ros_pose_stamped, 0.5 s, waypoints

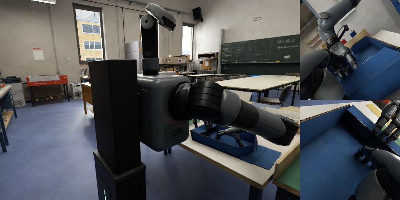R 590 -60 799, 0 1 -100, -8 100 1, 96, tips 17 -37 106, 32 130 106, 6 131 107, -20 130 104. L 574 124 857, 3 -43 -90, -5 90 -43, 71, tips 17 -2 124, 27 -88 125, 6 -90 124, -17 -91 121. Base. Camera -328 -502 1292, 58 79 -22, 80 -60 -2
right_pose: {position: {x: 0.5904, y: -0.0599, z: 0.7993}, orientation: {x: 0.038, y: -0.999, z: -0.006, w: 0.001}}
right_gripper: {position: 0.0960}
right_thumb: {thumb_x: 0.0169, thumb_y: -0.0368, thumb_z: 0.1063}
right_index: {index_x: 0.0318, index_y: 0.1298, index_z: 0.1064}
right_middle: {middle_x: 0.0056, middle_y: 0.1311, middle_z: 0.1072}
right_ring: {ring_x: -0.0205, ring_y: 0.1304, ring_z: 0.1043}
left_pose: {position: {x: 0.5740, y: 0.1242, z: 0.8567}, orientation: {x: -0.030, y: 0.975, z: -0.220, w: 0.009}}
left_gripper: {position: 0.0710}
left_thumb: {thumb_x: 0.0165, thumb_y: -0.0017, thumb_z: 0.1236}
left_index: {index_x: 0.0273, index_y: -0.0883, index_z: 0.1246}
left_middle: {middle_x: 0.0056, middle_y: -0.0901, middle_z: 0.1239}
left_ring: {ring_x: -0.0166, ring_y: -0.0914, ring_z: 0.1211}
base: {forward: 0.0000, left: 0.0000, turn_left: 0.000}

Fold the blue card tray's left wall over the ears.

right_pose: {position: {x: 0.5904, y: -0.0626, z: 0.7902}, orientation: {x: 0.039, y: -0.999, z: -0.004, w: 0.007}}
right_thumb: {thumb_x: 0.0170, thumb_y: -0.0309, thumb_z: 0.1112}
right_index: {index_x: 0.0322, index_y: 0.1294, index_z: 0.1062}
right_middle: {middle_x: 0.0056, middle_y: 0.1228, middle_z: 0.1113}
right_ring: {ring_x: -0.0206, ring_y: 0.1305, ring_z: 0.1042}
left_pose: {position: {x: 0.5761, y: 0.1254, z: 0.8373}, orientation: {x: -0.031, y: 0.993, z: -0.118, w: 0.005}}
left_gripper: {position: 0.0525}
left_thumb: {thumb_x: 0.0167, thumb_y: -0.0018, thumb_z: 0.1237}
left_index: {index_x: 0.0271, index_y: -0.0857, index_z: 0.1254}
left_middle: {middle_x: 0.0056, middle_y: -0.0753, middle_z: 0.1220}
left_ring: {ring_x: -0.0167, ring_y: -0.0913, ring_z: 0.1212}
base: {forward: 0.0000, left: 0.0000, turn_left: 0.001}
